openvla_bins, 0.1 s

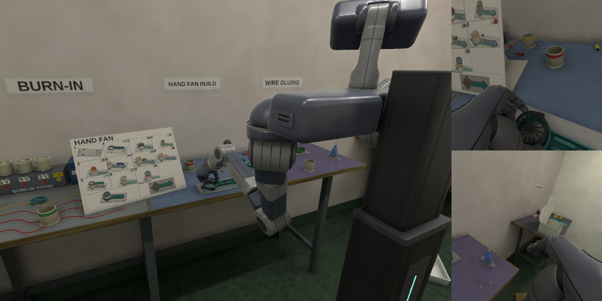R 636 -154 1086, -9 64 76, 73 -49 49, 96, tips 15 -12 123, 21 106 124, 4 106 125, -13 107 122, -28 104 102. L -79 137 1104, 13 74 66, 94 13 -33, 37, tips 16 -10 125, 15 -80 125, 6 -44 65, -10 -42 57, -22 -41 52. Base. Camera 533, 1 -95 -32

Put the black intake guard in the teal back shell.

128 128 128 128 128 128 255 128 128 128 128 128 128 128 128 128 128 128 128 128 128 128 128 128 128 128 128 128 59 128 128 128 128 128 128 128 128 128 128 128 128 128 128 128 128 128 128
